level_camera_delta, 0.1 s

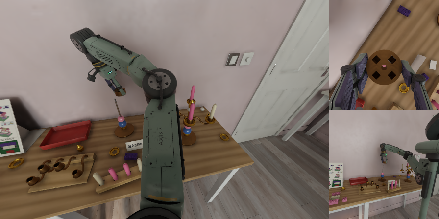R -247 271 544, 21 95 23, 73 0 -68, 57. Base. Camera 562, 0 59 80, 100 0 0

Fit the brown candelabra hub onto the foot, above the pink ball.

R492500491500500500490 B500500500
